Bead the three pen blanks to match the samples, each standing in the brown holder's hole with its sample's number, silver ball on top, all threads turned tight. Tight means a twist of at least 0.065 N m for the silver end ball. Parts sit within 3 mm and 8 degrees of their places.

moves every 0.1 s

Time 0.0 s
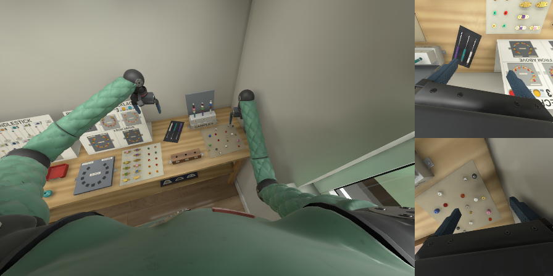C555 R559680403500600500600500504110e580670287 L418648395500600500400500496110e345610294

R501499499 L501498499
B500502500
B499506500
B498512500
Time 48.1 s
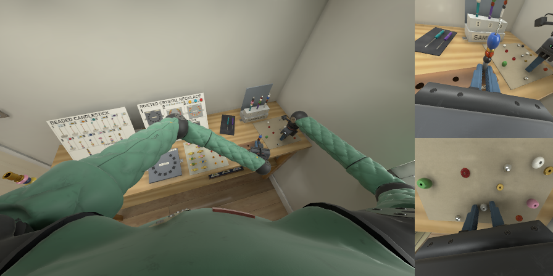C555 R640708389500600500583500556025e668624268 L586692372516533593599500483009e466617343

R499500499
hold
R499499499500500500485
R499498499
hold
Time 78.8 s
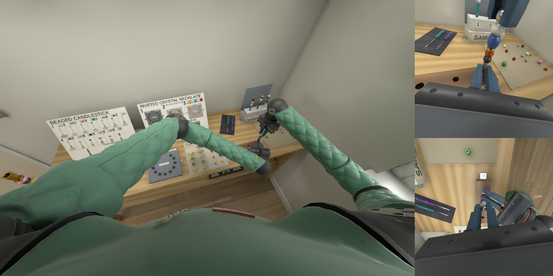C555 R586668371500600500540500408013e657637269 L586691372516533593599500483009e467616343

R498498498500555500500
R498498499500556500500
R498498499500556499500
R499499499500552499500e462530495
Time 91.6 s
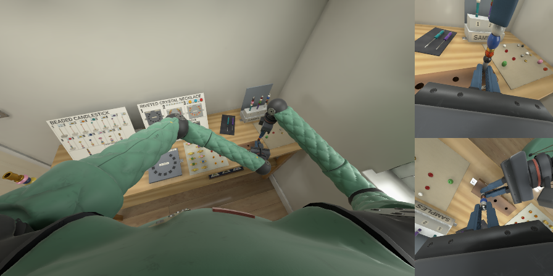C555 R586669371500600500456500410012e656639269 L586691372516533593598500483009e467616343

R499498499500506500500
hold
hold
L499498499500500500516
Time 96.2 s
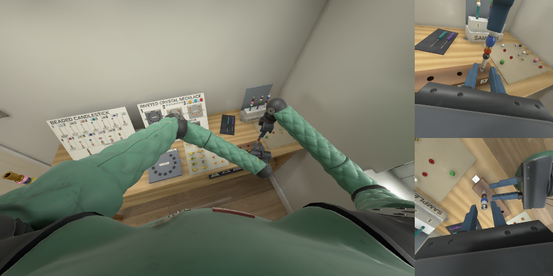C555 R586669372500600500478500403030e658636271 L585688366516533593598500482025e466616343

R500499499500445500500e522470512
R499498499500444500500
R499498498500445501500
R499498498500444501500
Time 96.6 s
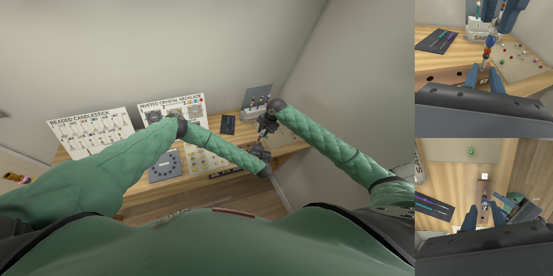C555 R586669371500600500561500421030e666624275 L585688366516533593598500482025e465616343

R499498499500445500500
R498498499500445500500
R499498499500445500500
R499498499500445500500
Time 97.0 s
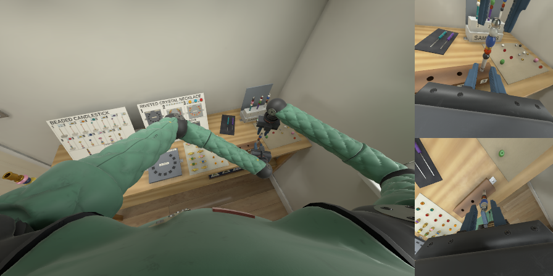C555 R586669371500600500597500478030e671616278 L585688366516533593598500482025e465616343

R499498499500445500500
R499498499500444500500
R499498499500445500500
R499498499500448500500
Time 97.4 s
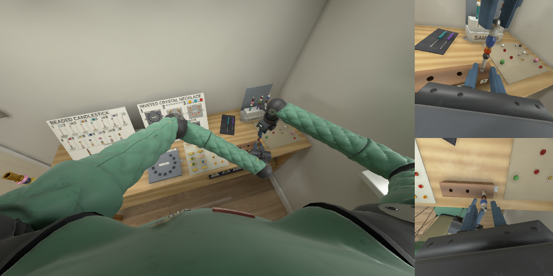C555 R586669371500600500580500560030e673609281 L585688366516533593598500482025e465616343

R499498499500452500500
R499498499500467500500
R499498498500483500500
R499498499
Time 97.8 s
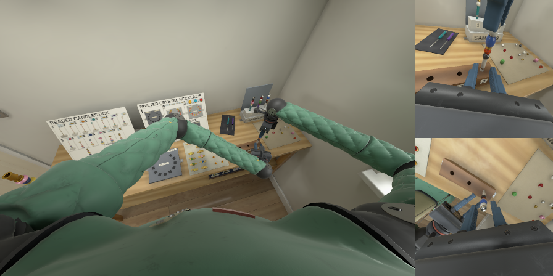C555 R586669371500600500550500587030e675606283 L585688366516533593598500482025e465616343

hold
hold
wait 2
R501488499
R505479500500500500495 L498498498500499499500
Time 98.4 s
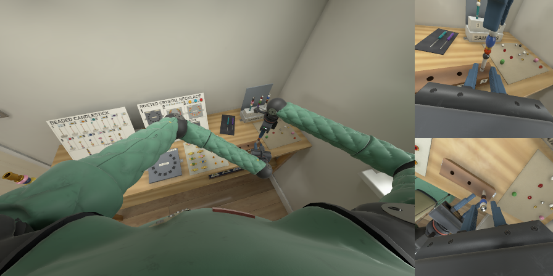C555 R586668371500600500550500587030e675605283 L585688366516533593598500482025e465616343

R511479502500505500500 L496496496498498497500
R519489503500510500500 L493494494496497493500
R532500506500513499500 L489493495493494486500
R543509509500514499500 L486494498490491479500
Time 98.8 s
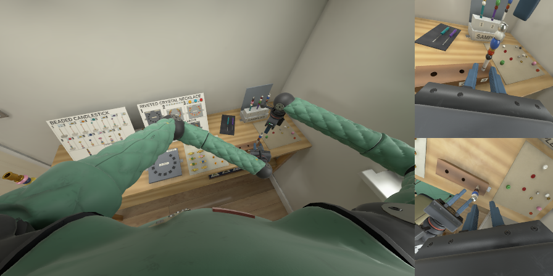C555 R594663373500600500560500580025e678600280 L583687364515537592599489488025e461619342

R548517511500512500500 L483494500488488474500e470521490
R549521511500508500500 L479493501487486472500e467522488
R548524510500506500500 L477492504486484471500e465524485
R549523511501506500500 L475493507485483471500e464525482
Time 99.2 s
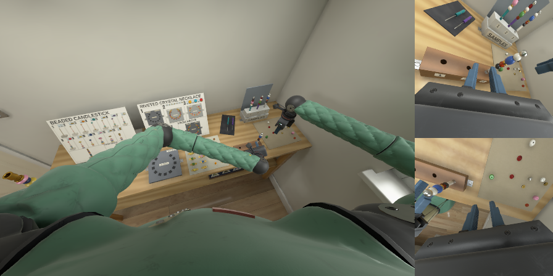C555 R614672378500600499570501572025e682596274 L575684365515548587587452512025e446628337

R548523510501506500500 L479495512486482472500e471524481
R549524511501506499500 L483497516486481473500
R549524511500506499500 L489500516486480474500
R548523510500506500500 L492501517487479474500
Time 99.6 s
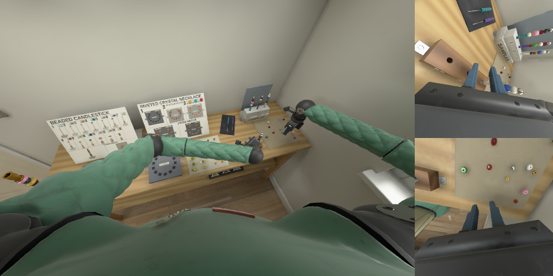C555 R635682383500600500576500565025e684595271 L569684371513560579556430544025e436638329

R548523510501506500500e497505504 L492503522487478475500
R547523510501506499500 L491503529487477476500
R543520510500506499500 L490503533487476476500
R534517507500505500500 L490503533487476477500e510514485
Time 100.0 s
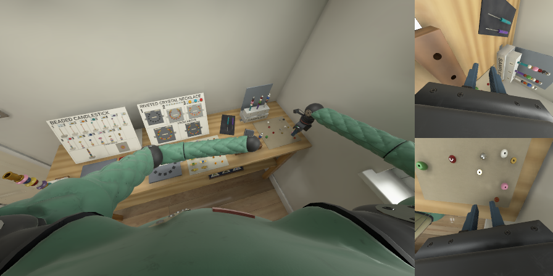C555 R652691388500600500580500559025e683596271 L565685381511569571517428567025e434647319

R523515505 L490503533487475478500
R513514502 L490502533487474479500
R505508501501500499500 L489503533487472480500
L489503534488472481500
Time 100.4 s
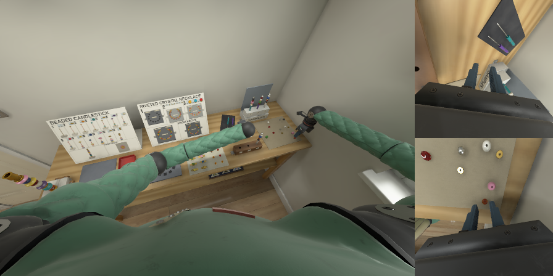C555 R661699389499600500582501557025e682598272 L561688396510580560465447577025e439653313

L490502533488471482500
L490503533488471483500
R499498499 L491502534488469483500e535497500
L490503532488469485500
